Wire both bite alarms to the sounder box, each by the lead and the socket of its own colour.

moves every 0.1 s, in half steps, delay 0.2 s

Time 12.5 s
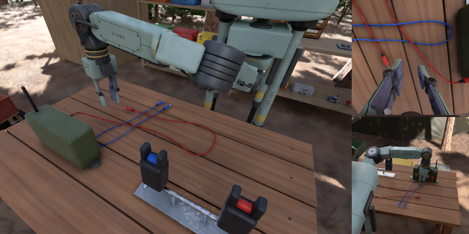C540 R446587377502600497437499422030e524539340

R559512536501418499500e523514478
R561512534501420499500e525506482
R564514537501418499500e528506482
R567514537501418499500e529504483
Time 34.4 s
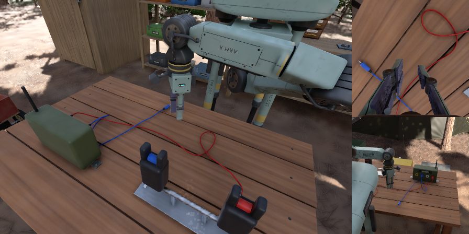C540 R504589367503600500524500403030e582540325

R464516589500442500500e398516501
R469512572500458500500e417510505
R475510556503470500500e437504509
R488504530501484501500e468504505
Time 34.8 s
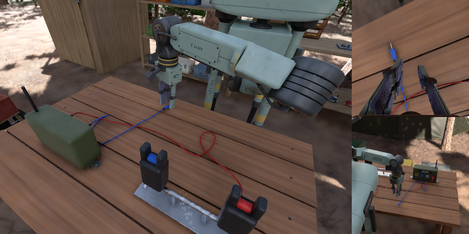C540 R496593386503600502565500424030e561542325

R496502510
hold
hold
R500518500
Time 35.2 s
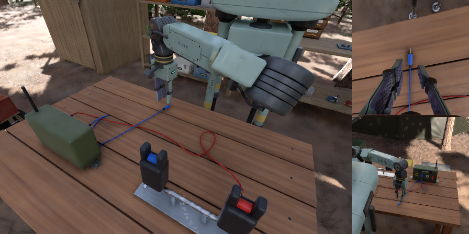C540 R493594394502600502575500434030e552542326

R500538500
R500544500
R500536500
R501526501
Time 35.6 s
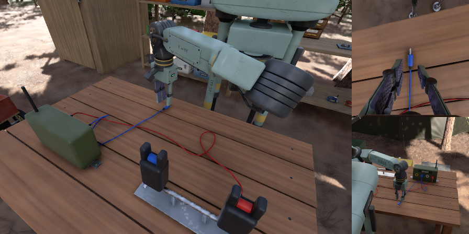C540 R493598394502600503575500434030e552544325

R500518500
R500510500
hold
hold
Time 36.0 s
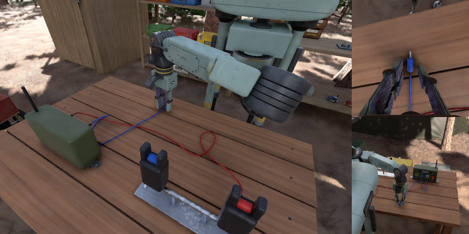C540 R493604394502600503575500434030e551546325

R500498500500500500470
hold
hold
hold
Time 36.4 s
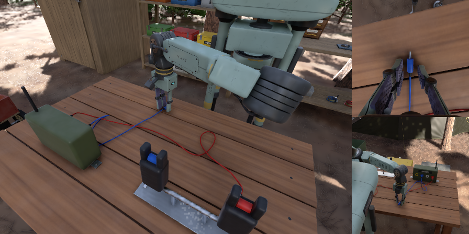C540 R493605394502600503575500434027e551546324

hold
hold
hold
hold
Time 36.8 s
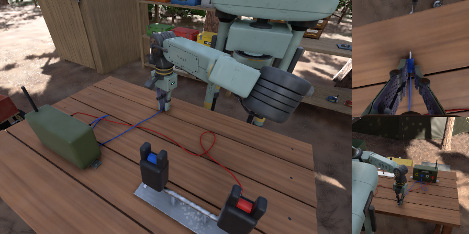C540 R493605394502600503575500434011e551546324

hold
hold
R500482497500504500500
R501466496500510500500
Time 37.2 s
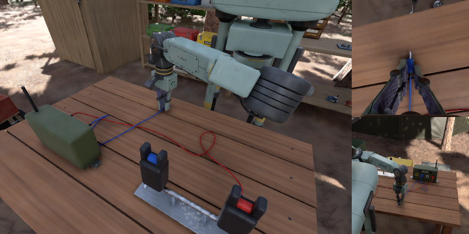C540 R493605394502600503575500434011e551546324

R507462490500526500500
R511472483500542500500
R513478471501558499500e509538484
R514480464500568500500e511546483
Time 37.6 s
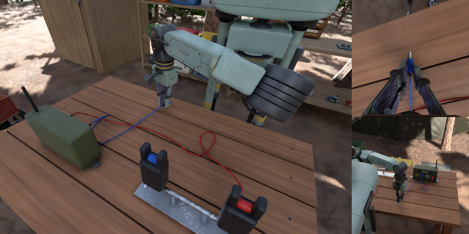C540 R494598392502600502565501424011e553545324

R515482460500574500500e526520489
R515484457497578500500e542490496
R515486454497578500500e544488497
R515488451500580500500e549490497
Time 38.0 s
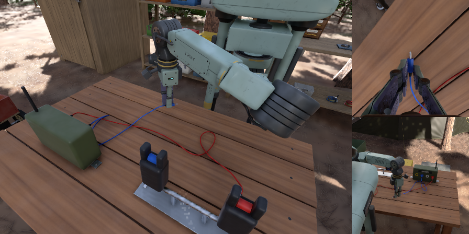C540 R497594384503600501514501401011e559551321

R515490448500582500500e549496497
R514490447500580500500e550494500
R512488446499580501500e550492502
R511488444499580501500e548492504
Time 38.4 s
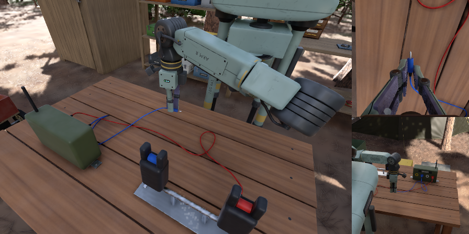C540 R500592374503600500463501407011e567550321

R511490442499582501500e547492505
R510492439499580499500e545496504
R509492435499580499500e544494505
R507492430499580501500e546490510
